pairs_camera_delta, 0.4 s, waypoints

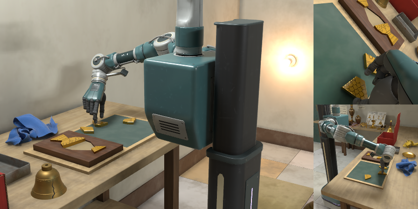R -232 52 1657, 1 96 28, -24 28 -93, 31, tips 15 15 125, 15 79 125, 7 44 74, -10 40 66, -21 39 60. Base. Camera 571, -1 -96 -29

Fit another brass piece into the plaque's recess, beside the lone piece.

position x=+0 y=+16 z=+3 rotation rx=+0.0 ry=-0.1 rz=+0.0 grip=-3 thumb thumb_x=+0 thumb_y=+3 thumb_z=+0 index index_x=+0 index_y=-2 index_z=+0 middle middle_x=+0 middle_y=+0 middle_z=-1 little little_x=+0 little_y=+0 little_z=+0
